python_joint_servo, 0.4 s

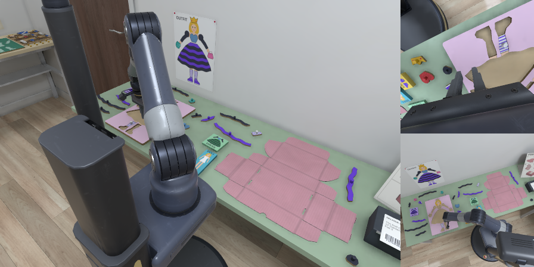R joints -59 48 80 -3 52 67, 324 420 99, 3 -3 -100, 11 99 -2, 24. Torso joints 493. Base. Camera -304 -357 763, 64 46 -61, 60 -80 2
arm.servo_j([-1.026, 0.837, 1.402, -0.053, 0.907, 1.170])
arm.gripper.move(0.024)
torso.move(0.493)
base.move(0.000, 0.000, 0.000)

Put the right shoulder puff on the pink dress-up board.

arm.servo_j([-0.895, 0.689, 1.700, -0.121, 0.758, 1.167])
